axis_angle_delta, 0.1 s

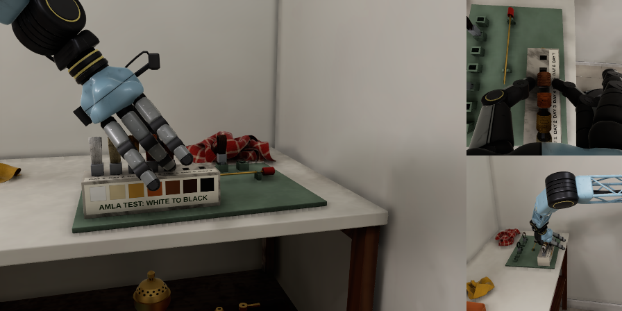R 586 -429 97, -17 -57 -80, -97 26 2, 31, tips 0 -29 176, 30 112 167, 0 25 178, -30 114 165. Camera -51 -203 246, 85 -49 -22, -50 -87 0

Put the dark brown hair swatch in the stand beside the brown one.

position: 0.0 0.0 0.9; gripper: 3.0; thumb: 0.0 0.1 0.0; index: 0.0 1.2 -0.9; middle: 0.0 0.1 0.0; ring: 0.0 0.9 -0.7
